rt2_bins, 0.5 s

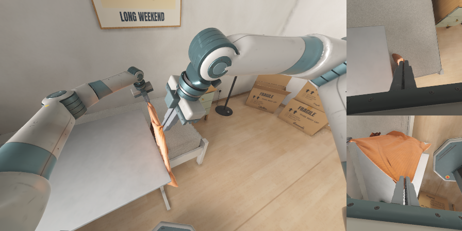R 421 61 368, 15 39 -91, -84 -44 -32, 5. L 833 260 173, 33 -6 -94, 48 -85 22, 3. Base. Camera 141 9 659, 76 7 -65, 9 -100 0

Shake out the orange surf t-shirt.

0 92 186 92 136 150 130 249 106 162 102 139 132 128 255 128 128 128
